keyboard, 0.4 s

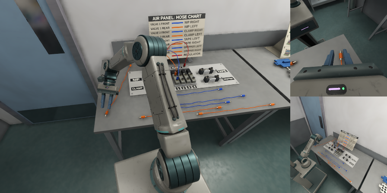R -223 595 425, -15 65 -74, -98 2 21, 29. Base. Camera 657, 0 77 64, 100 0 0

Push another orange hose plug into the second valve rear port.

> f7 w1
